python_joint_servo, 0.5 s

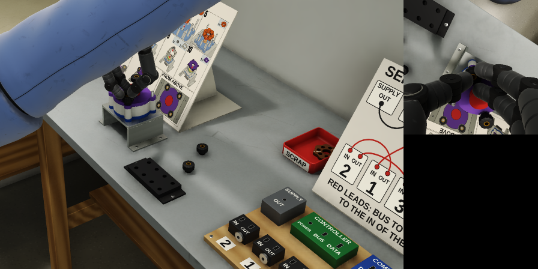R joints 125 27 -111 126 -68 22 77, 585 -55 135, 1 1 -100, -34 94 0, 0, tips 0 -8 174, 15 14 177, -15 14 177. Torso joints 547. Camera -159 -977 832, 60 57 -56, 71 -70 5
arm.servo_j([2.185, 0.478, -1.939, 2.200, -1.193, 0.388, 1.349])
arm.gripper.move(0.000)
arm.move_thumb(0.000, -0.008, 0.174)
arm.move_index(0.015, 0.014, 0.177)
arm.move_middle(-0.015, 0.014, 0.177)
torso.move(0.547)

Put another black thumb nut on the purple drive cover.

arm.servo_j([2.151, 0.485, -1.895, 2.202, -1.235, 0.382, 2.291])
arm.move_thumb(0.000, -0.002, 0.171)
arm.move_index(0.015, 0.007, 0.174)
arm.move_middle(-0.015, 0.006, 0.174)
torso.move(0.545)
